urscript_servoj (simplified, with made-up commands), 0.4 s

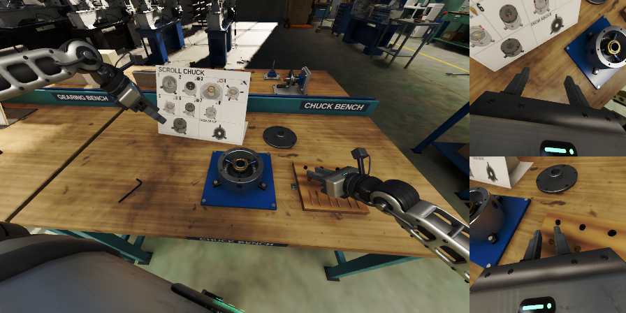R joints 32 49 -52 108 -132 34 7, 507 -127 70, 61 55 -57, 67 -74 0, 25. L joints 101 84 -99 96 -75 65 -29, 468 415 208, 40 -30 -86, -61 -80 0, 70. Torso joints 480. Base. Head 19 47. Camera 115 26 493, 65 22 -73, 32 -95 0
right: servoj([0.5523, 0.8599, -0.9126, 1.8782, -2.3041, 0.5988, 0.1292])
right: rq_move(197)
left: servoj([1.7607, 1.4717, -1.7296, 1.6768, -1.3082, 1.1258, -0.4995])
left: rq_move(93)
set_torso([0.480])
set_base([0.000, 0.000, 0.0000])
set_head([0.3267, 0.8201])

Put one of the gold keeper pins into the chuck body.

right: servoj([0.5226, 0.8316, -0.9313, 1.8126, -2.3155, 0.5398, 0.0922])
set_base([0.000, 0.000, -0.0003])
set_head([0.3264, 0.8180])
